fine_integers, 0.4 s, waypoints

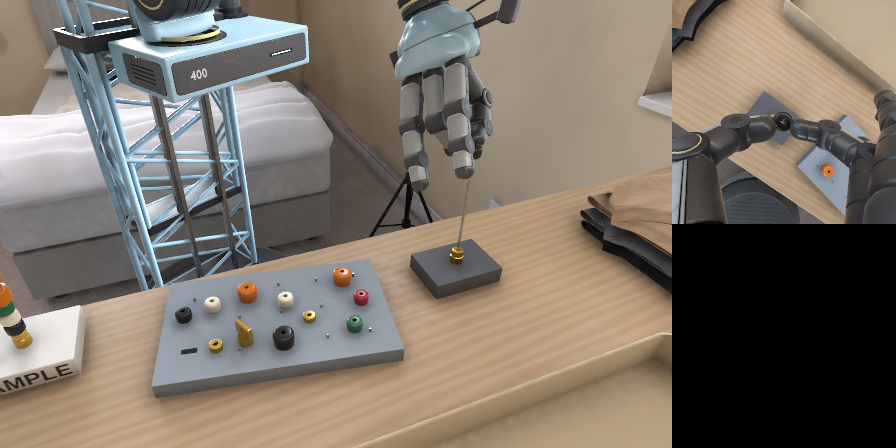R 696 -1 213, 51 -4 -86, 10 -99 11, 13, tips 0 -20 158, 30 100 174, 0 16 161, -30 95 177. Camera 929 -522 466, -56 61 -56, 75 66 -2
69586,-135,21306,29512,1840,7995,1335,0,-2042,15832,3034,9998,17448,0,1622,16052,-3034,9471,17652

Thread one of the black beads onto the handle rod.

69648,-103,15760,29503,1844,8028,0,0,-1474,15529,3034,9961,17467,0,901,15617,-3034,9433,17669
